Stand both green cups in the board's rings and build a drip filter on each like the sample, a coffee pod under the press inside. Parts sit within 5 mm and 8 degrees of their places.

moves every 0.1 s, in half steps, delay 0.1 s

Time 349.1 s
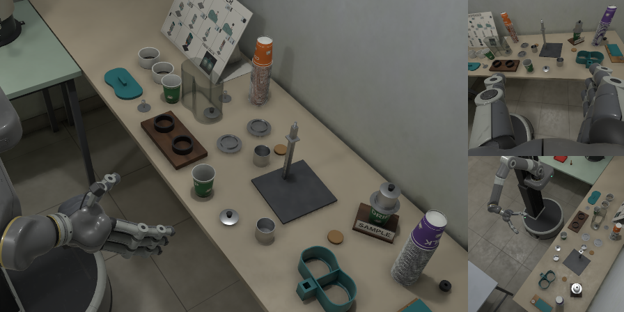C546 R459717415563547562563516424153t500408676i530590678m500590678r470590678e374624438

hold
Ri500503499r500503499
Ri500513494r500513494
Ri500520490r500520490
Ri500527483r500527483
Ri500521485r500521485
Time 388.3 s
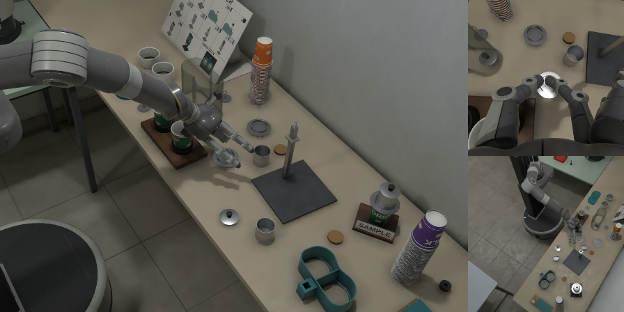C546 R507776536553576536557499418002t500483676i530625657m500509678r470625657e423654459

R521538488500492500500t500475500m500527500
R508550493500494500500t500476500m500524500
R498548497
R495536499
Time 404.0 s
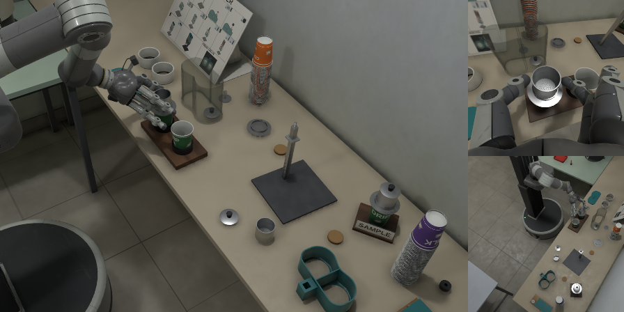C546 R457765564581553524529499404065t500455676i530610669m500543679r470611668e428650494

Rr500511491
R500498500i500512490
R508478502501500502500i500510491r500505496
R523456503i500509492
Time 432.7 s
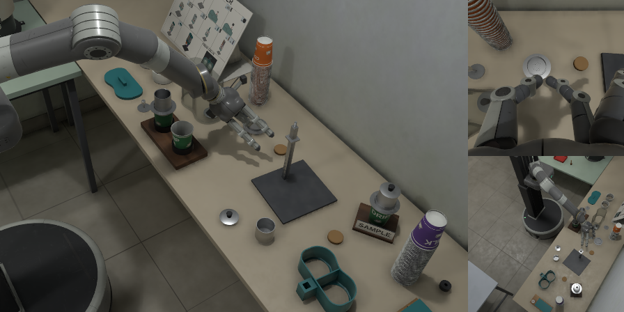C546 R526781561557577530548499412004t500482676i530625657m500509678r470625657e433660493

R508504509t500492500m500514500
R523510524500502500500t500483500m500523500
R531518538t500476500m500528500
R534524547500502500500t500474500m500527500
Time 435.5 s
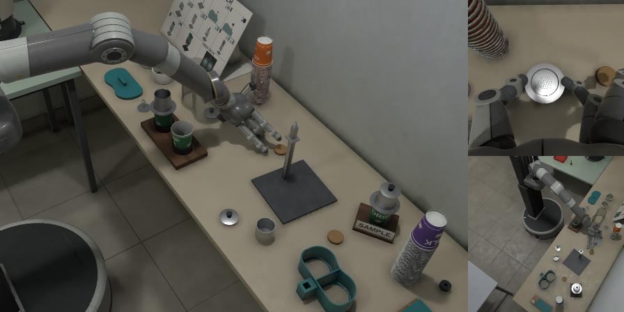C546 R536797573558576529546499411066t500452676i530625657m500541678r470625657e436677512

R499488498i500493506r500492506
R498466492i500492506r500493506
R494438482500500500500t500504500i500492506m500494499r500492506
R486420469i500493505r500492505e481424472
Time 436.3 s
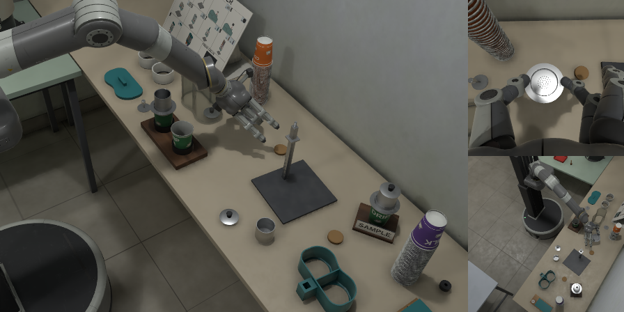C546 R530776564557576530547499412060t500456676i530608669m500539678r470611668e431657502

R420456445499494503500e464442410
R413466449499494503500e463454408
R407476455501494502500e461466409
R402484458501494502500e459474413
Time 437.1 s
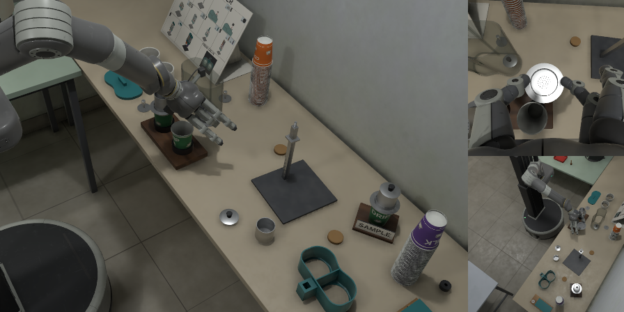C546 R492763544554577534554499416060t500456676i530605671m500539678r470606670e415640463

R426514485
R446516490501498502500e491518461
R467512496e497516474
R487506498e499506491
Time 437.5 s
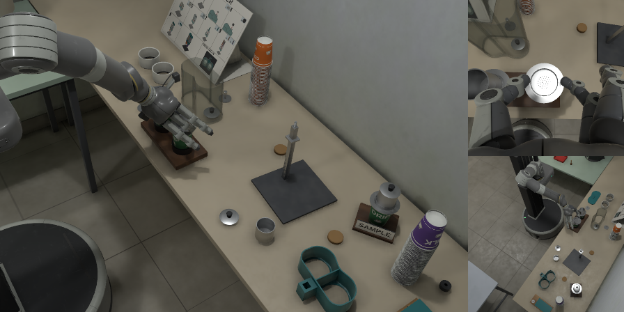C546 R476765540554577535556499417060t500456676i530605671m500539678r470606670e411642452

hold
hold
hold
R502504496498500504500
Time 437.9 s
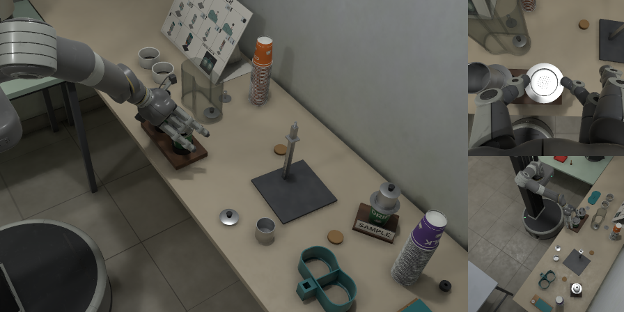C546 R474766540553577535556500417060t500456676i530605671m500539678r470606670e411643451

R505510497497500506500
R503512498
R500514500
R499512498
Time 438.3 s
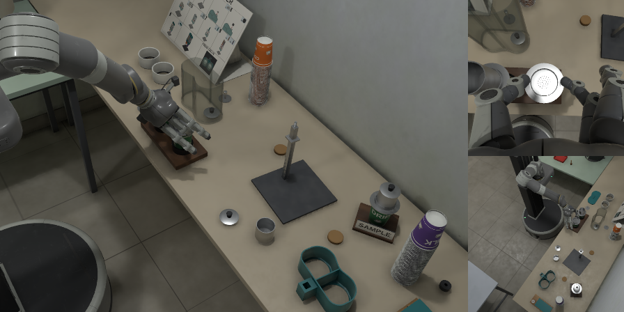C546 R475769539551579534556500417060t500456676i530605671m500539678r470606670e412642453

R500510500
R500506500
hold
hold
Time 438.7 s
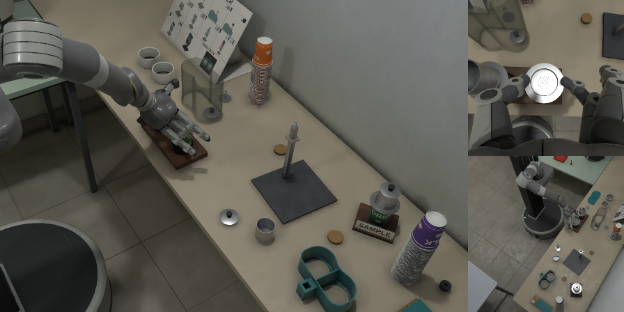C546 R475770539551579534556500417060t500456676i530605671m500540678r470606670e413644453

Rt500502500m500497500
Rt500499500m500499500
Rt500498500m500502500
Rt500497500m500503500
Rt500496500m500505500
Rt500495500i500505497m500506500r500505497
Rt500495500i500512492r500512492
Rt500495500i500515490r500514490
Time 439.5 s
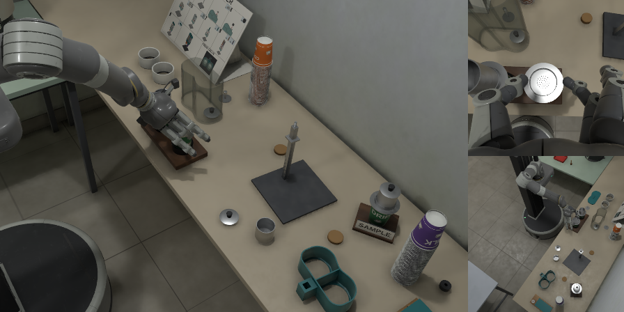C546 R475770539551579534556500417070t500452676i530608670m500545678r470609669e413644453

Rt500498500i500512491r500512491
Ri500508494r500507494
R506490494t500502500i500505496r500504496
R517470481r500502498
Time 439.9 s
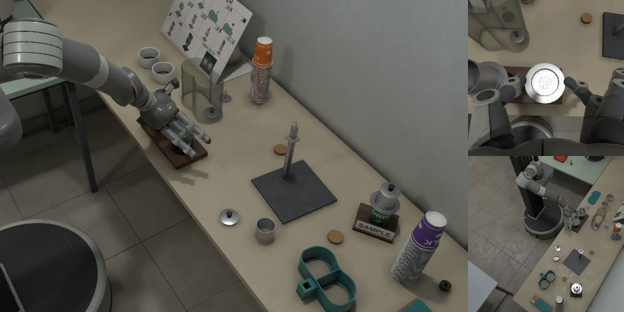C546 R475770539551579534556500417074t500449676i530623659m500546678r470622659e413644453

R533460458501502497500
R551464436501506495500i500501499
R562478420504508491500
R564492415504508491500e480530438
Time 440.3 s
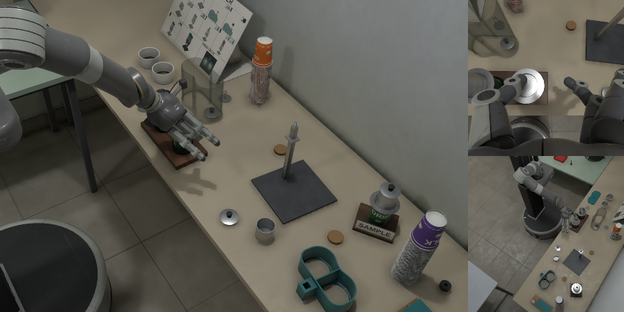C546 R484763528554577533553499415073t500451676i530624657m500546678r470624657e407638451

R566504414506510490500e486546432
R566510414505510488500e490554434
R564516415505512488500e491562433
R564520415505512488500e490568434
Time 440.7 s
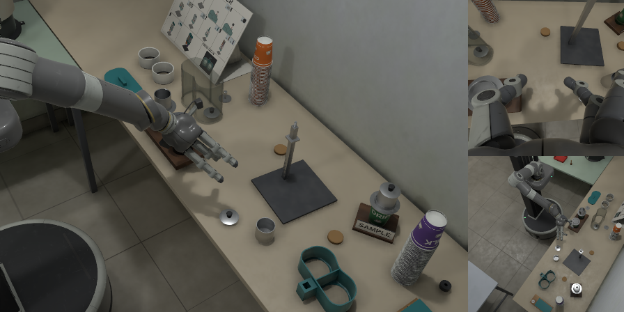C546 R499764509562571532547498412073t500451676i530625657m500546678r470624657e404646438

R565524416505512488500e491576441
R563526417505512488500e491578445
R563526417505512488500e488580447
R563528417505512488500
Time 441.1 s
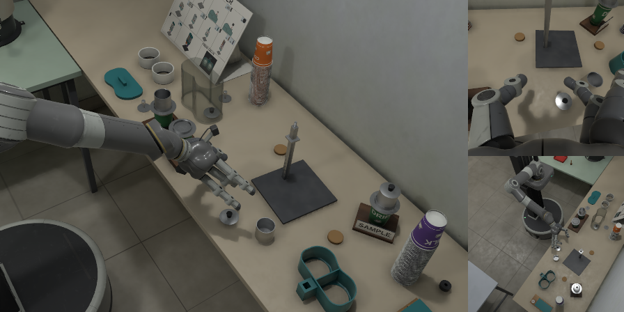C546 R513769491570565529539498408073t500451676i530625657m500546678r470624657e402661426

R564530419505512488500
R562530420505512488500
R559530422505510488500
R555530427505510488500
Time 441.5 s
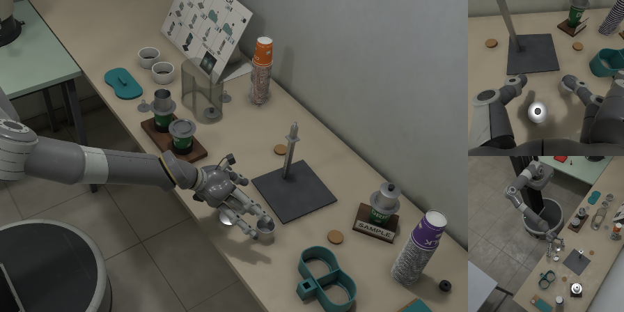C546 R527775473578558525531498405073t500451676i530625657m500546678r470624657e401678418

R545528437504508491500
R533522453501506495500
R519512473
R507504492
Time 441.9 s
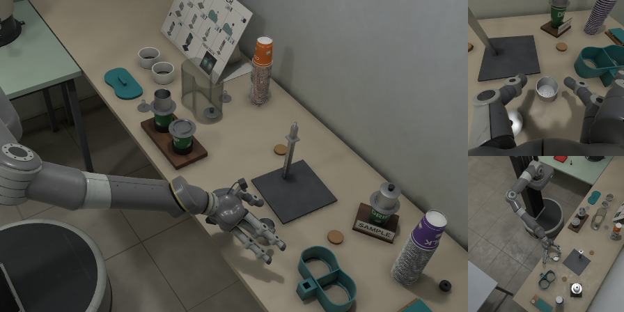C546 R536781460581554522527499404073t500451676i530625657m500546678r470624657e401692416

hold
hold
R501500502
R501510502501500497500t500502500i500499501m500497500
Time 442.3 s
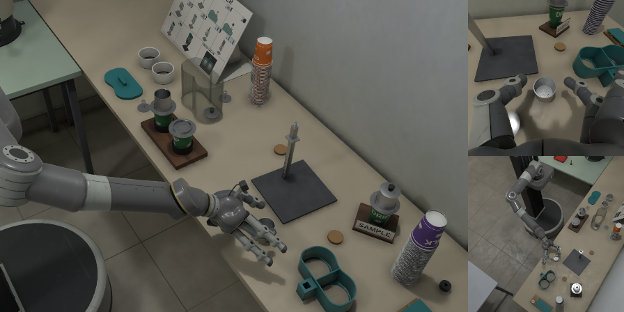C546 R537781459582553522526499404073t500451676i530625657m500546678r470624657e401693416

R501528502t500504500i500496504m500494500r500494505
R503542501t500502500i500499500m500497500r500500501
R503544501t500500501i500501499m500502500r500502499
R498540501t500499500i500504496m500503500
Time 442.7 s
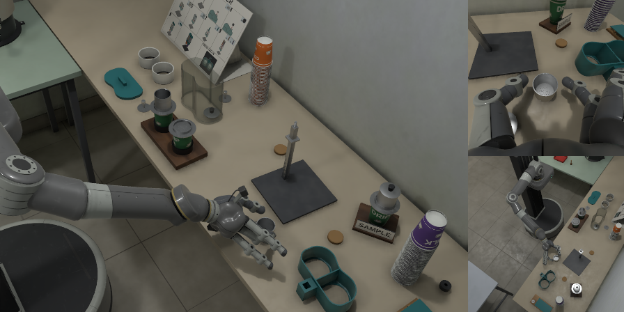C546 R537788460582553522527499404067t500453676i530621660m500543678r470622659e400700416

R498530501
R500518500
Ri500504496
hold
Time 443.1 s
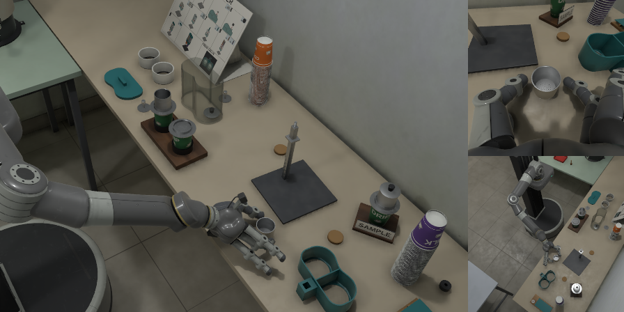C546 R537793460582552522527499404070t500452676i530622660m500545678r470623658e400706416

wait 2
Rt500505500i500503497m500495500
hold
Rt500505500m500495500
Rt500505500m500495500
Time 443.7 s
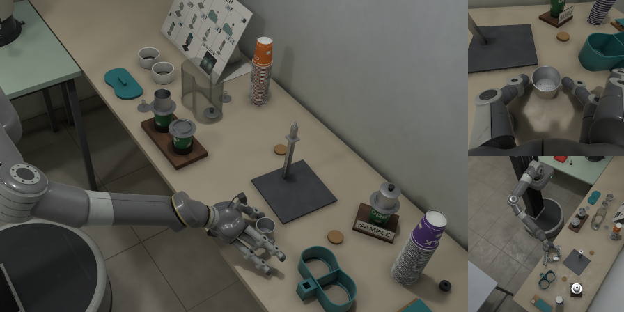C546 R537793460582552522526499404063t500456676i530621660m500541678r470623658e400706416

Rt500505500m500495500
Rt500505500m500495500
Rt500505500m500495500
Rt500505500m500495500
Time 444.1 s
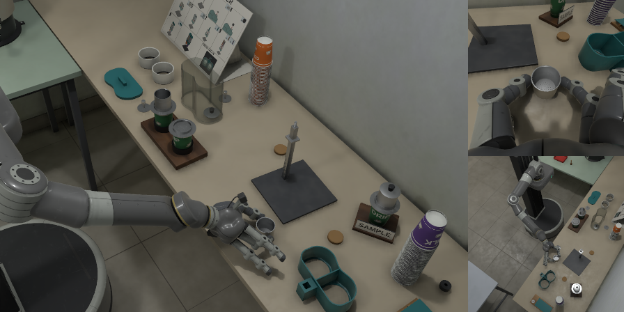C546 R537793460582552522526499404052t500461676i530621660m500536678r470623658e400706416

Rt500501500m500498500
Rt500503499i500501499m500494498r500499501
R493494508502500499500i500498502r500495504
R482482522t500505499i500496503m500493498r500494505
R468468537500498500500i500496503m500494499r500494505
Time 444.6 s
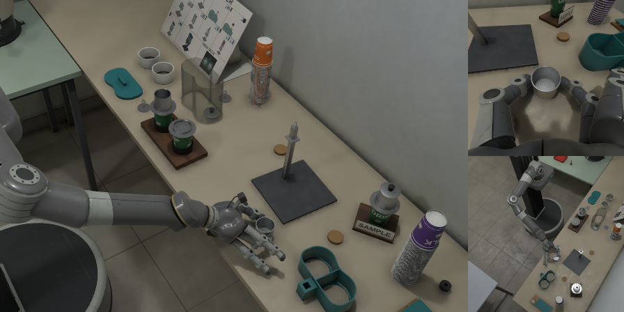C546 R537793460582552522526499404050t500461676i530619662m500535678r470622660e400706416

R457454553500494500500r500493505
R450448566500492500500i500495503r500495503
R448446569500492500500
R447448572500492500500i500495504r500495503e486458492
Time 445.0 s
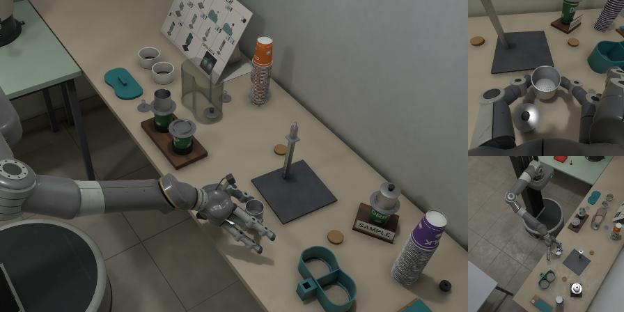C546 R528784471582552525530499404050t500462676i530614665m500535678r470613667e396699413

R447450572500492500500i500494504r500493504e487460494
R444452571501490502500i500496503e488458495
R445452573501490502500i500500499
R444454574500490500500i500500499
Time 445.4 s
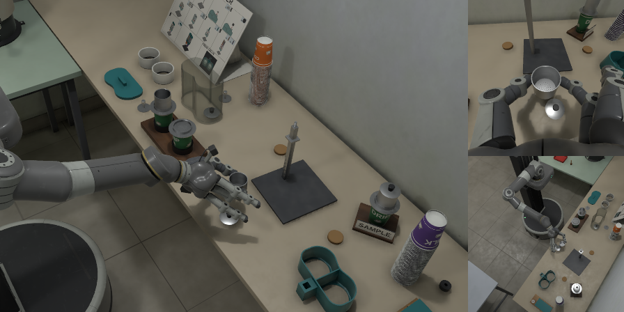C546 R515773487580552530535499406050t500462676i530608670m500535678r470607670e393690411

R445458576500492500500
R444460574500492500500i500497502
R440462576500490500500
R438468577501492502500e508482509
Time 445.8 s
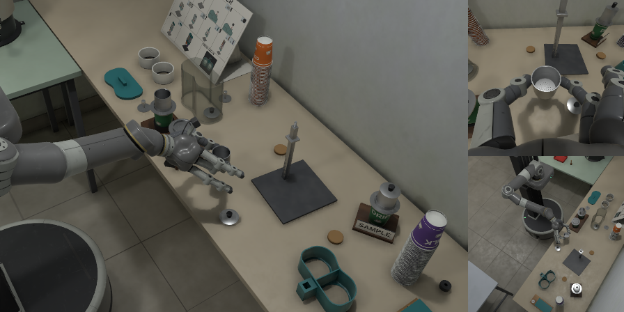C546 R503763503578552534541499409050t500462676i530607670m500535678r470606670e393682412

R439472579501492502500
R439480579500492500500
R438486580500494500500
R438494577500496500500
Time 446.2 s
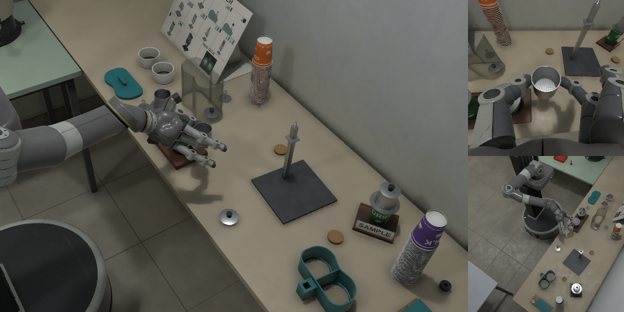C546 R489757520576553539546499411050t500462676i530605671m500535678r470606670e396678415

R443506570500496500500e533532518
R453512559
R468514544
R481512527
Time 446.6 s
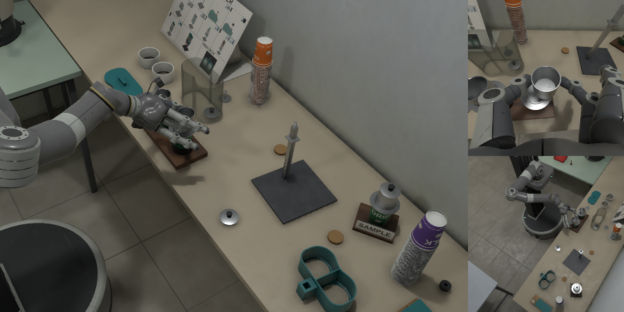C546 R476758536575553541548499412050t500462676i530605671m500535678r470606670e403683419

R492506509
hold
hold
hold
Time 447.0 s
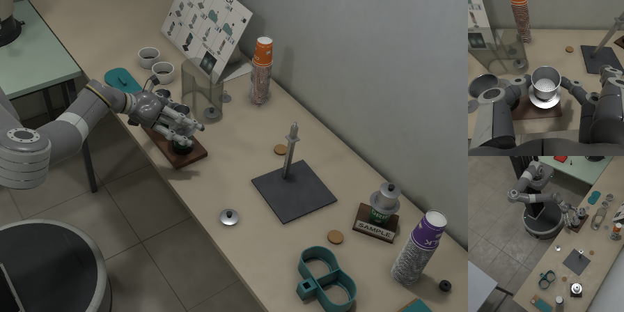C546 R474759539575553541548499412050t500462676i530605671m500535678r470606670e406686421

R500506500
R502514499
R503518501
R501516502
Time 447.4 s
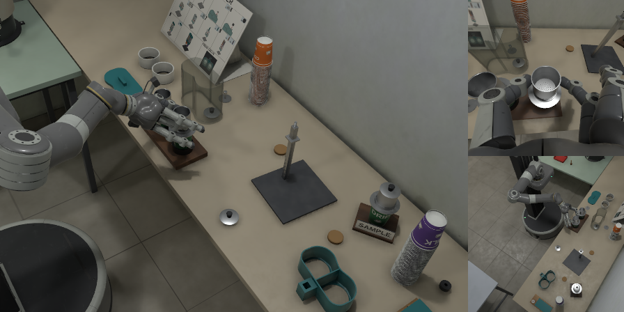C546 R474761539575553541548499413050t500462676i530605671m500535678r470606670e406687421

R500512500
R499512498
R499510498
R500506500
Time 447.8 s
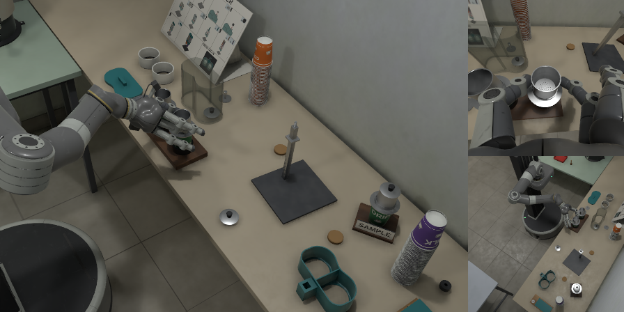C546 R474764539575553541548499413050t500462676i530605671m500535678r470606670e407690421

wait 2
Rt500503499m500495499
Rt500501500m500498500
Rt500499500m500501500
Rt500498500m500502500
Rt500496500m500503500
Rt500495500m500504500
Rt500492500i500509494m500508500r500509494
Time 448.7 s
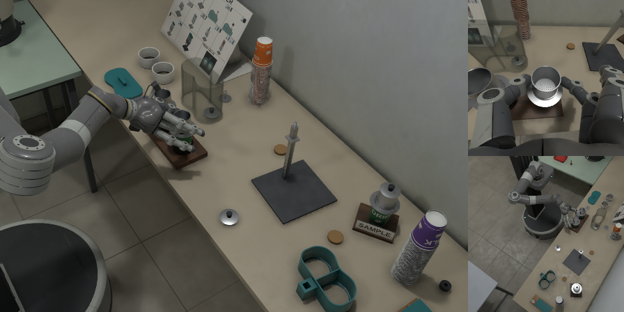C546 R474765539575553541548499413054t500460676i530605671m500537678r470606670e407691421

Ri500514490r500514491
Ri500515489r500515490
Ri500511492r500510493
R500498500i500507495r500505496
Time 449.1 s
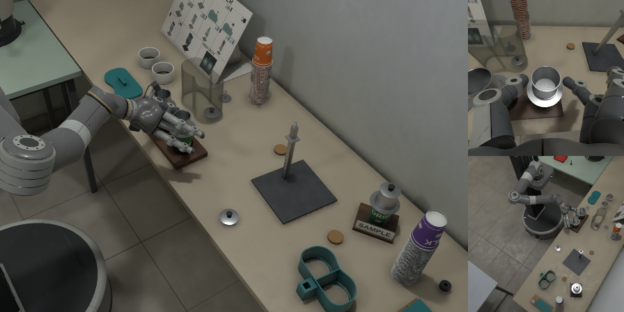C546 R474765539575553541548499413068t500453676i530617663m500544678r470619662e407691421

R500482500m500501500r500502498
R498462501i500501499
R498450501r500502498e491456496
R500446500i500502498
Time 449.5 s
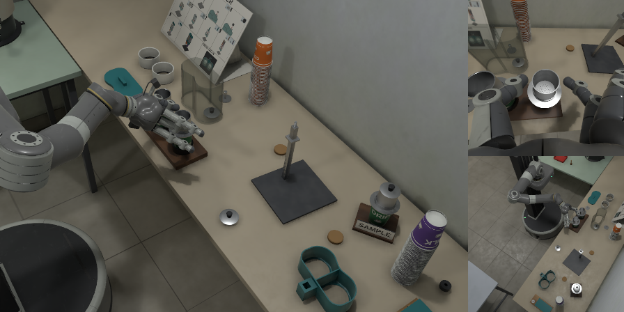C546 R474761539575553541548499413070t500452676i530623659m500545678r470622659e406687421

R502452499r500504496
R501464502
R501482502i500503497
R500494500r500504496
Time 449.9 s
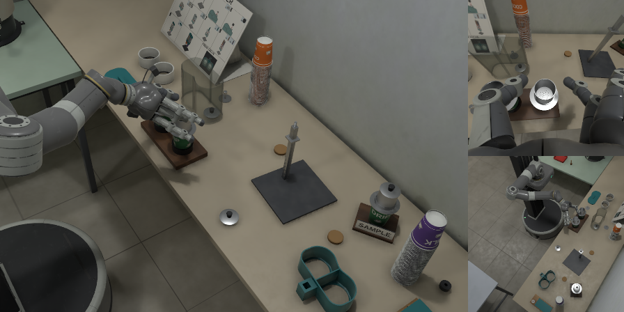C546 R474751539575553541548499413070t500452676i530622659m500545678r470622659e404677421

hold
hold
hold
B500500494
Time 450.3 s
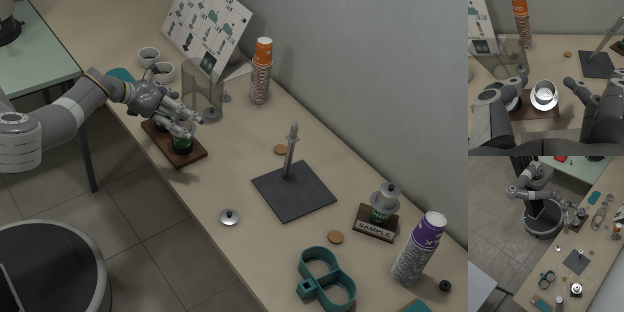C546 R474750539575553541548499413070t500452676i530622659m500545678r470622660e404676421

B500500484
B500500472
R501500497 B500500461
B500500451
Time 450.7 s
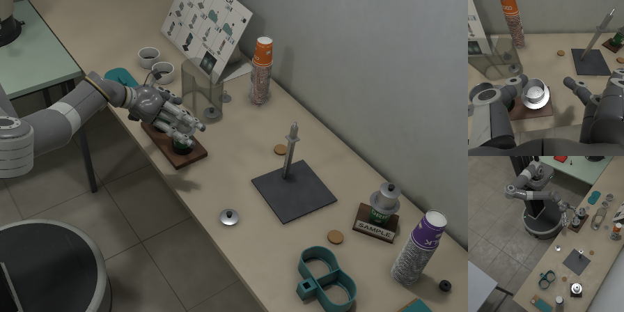C546 R476750533576553537544499410070t500452676i530622659m500545678r470622660e401676418

R501500497 B500500442
B500500435
B500500430
B500500426
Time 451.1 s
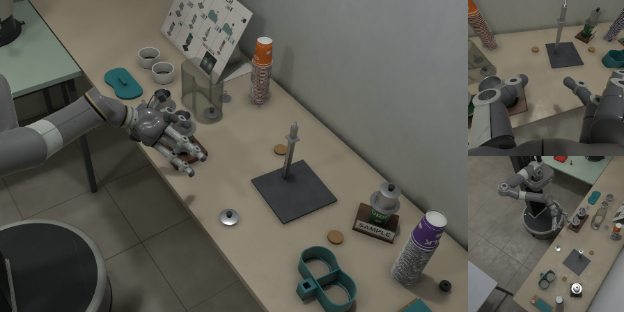C546 R483750503582553522526499403070t500452676i530622659m500545678r470622660e388676407

R499500498 B500500423
B500500422
B500500424
B500500428
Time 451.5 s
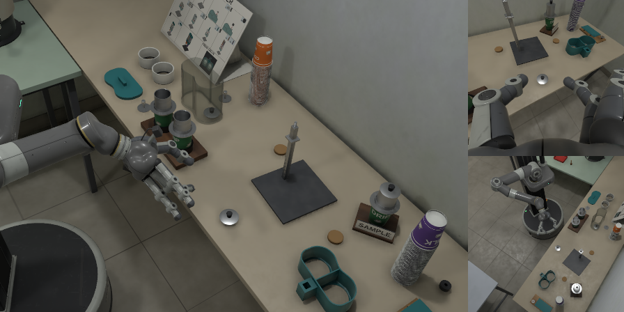C546 R483750466585553502503499400070t500452676i530622659m500545678r470622660e368676396

B500500432
B500500438
R501500502 B500500446
B500500456
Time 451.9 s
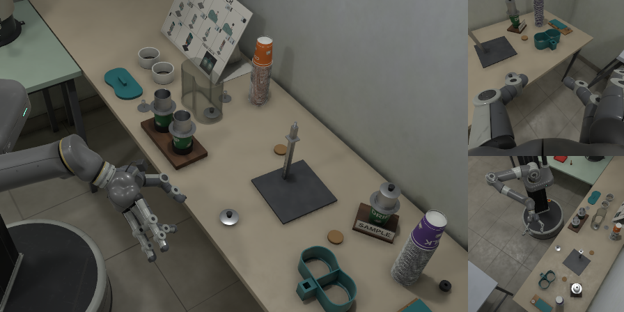C546 R476750436584553485483499401070t500452676i530622659m500545678r470622660e349676390

R501500502 B500500466
B500500476
R501500502 B500500488
R502500503 B503500497
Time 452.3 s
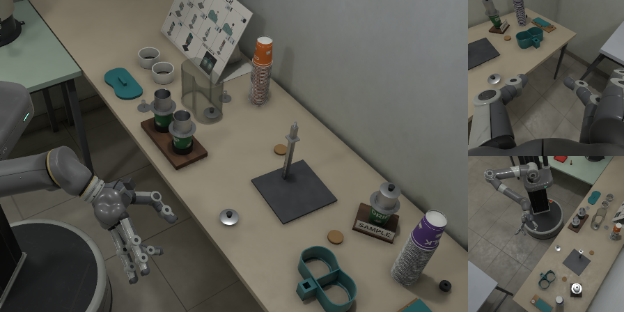C546 R471750423582553477474499404070t500452676i530622659m500545678r470622660e339676388

B512500501
R503500501500500500500 B525500501
B537500501
B546500501
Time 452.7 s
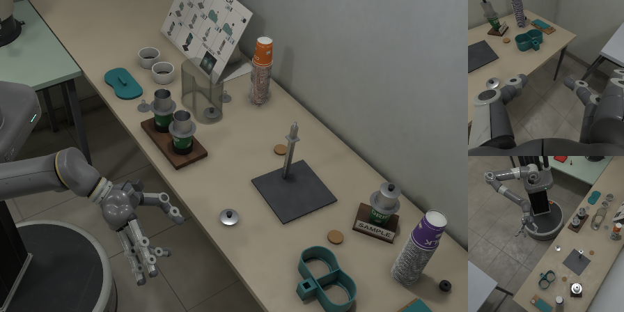C546 R478750422582552477474499404070t500452676i530622659m500545678r470622660e344676387

B554500501
B560500500
B563500500
B564500500
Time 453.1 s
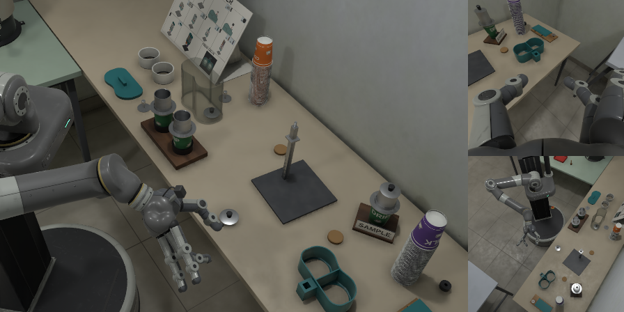C546 R502750419582552477474499404070t500452676i530622659m500545678r470622660e366676384

B561500501
B556500501
B549500500
B541500500
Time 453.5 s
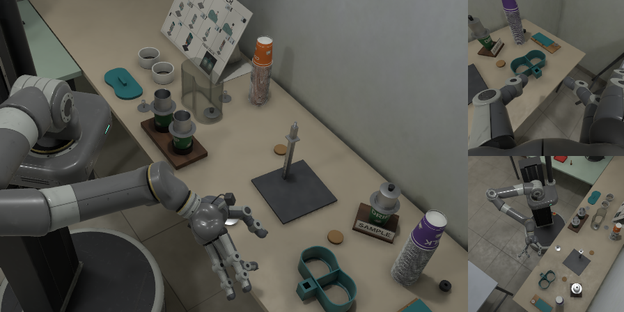C546 R528750415582553477474499403070t500452676i530622659m500545678r470622660e393676380

B530500500
B518500500
R496498500
hold
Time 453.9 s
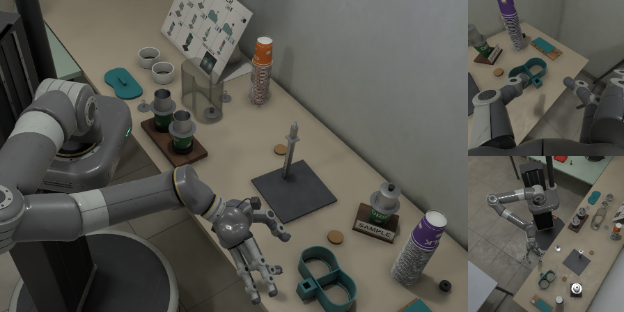C546 R540750413582553477474499403070t500452676i530622659m500545678r470622660e407676378

hold
hold
hold
Rt500496501m500504501
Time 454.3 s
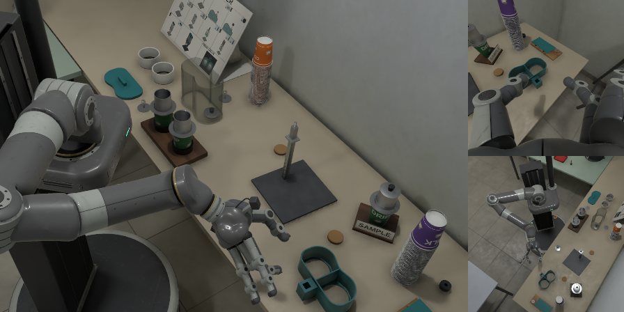C546 R539750413582553477474499403070t500452676i530622659m500545678r470622660e407676378

Rt500488504m500516504
Rt500471504m500532503
Rt500462500m500533500
Rt500467496m500528496r500503497
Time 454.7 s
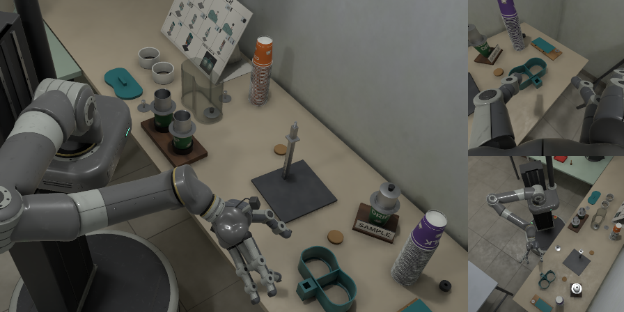C546 R539750413582553477474499403112t500434680i530622659m500569682r470622660e407676378

Rt500481496
Rt500491497
hold
Rt500500499i500502498m500499500
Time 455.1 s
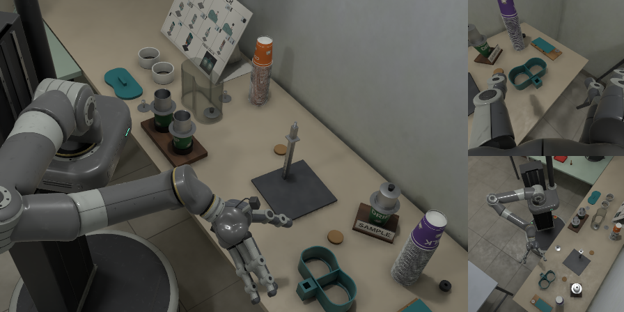C546 R539750413582553477474499403153t500409676i530622659m500590678r470621660e407676378

R510498510502496503500t500509500m500490500
R526494524504488507500t500511500m500488500
R536498535507480512500t500511500i500503497m500489500
R540506537509472516500t500509499m500489499
